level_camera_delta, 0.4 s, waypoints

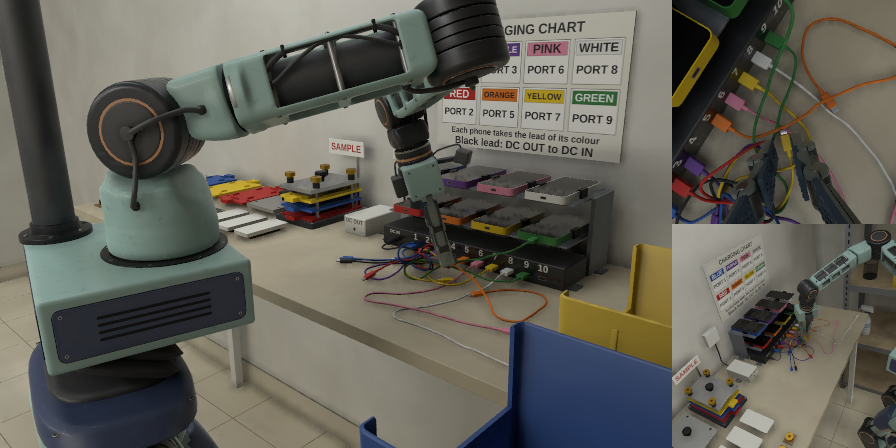R 187 359 1005, 29 96 1, 1 0 -100, 18. Base. Camera 417, -1 28 96, 100 3 0

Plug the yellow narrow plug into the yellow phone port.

R500524499499500500497 B500500500
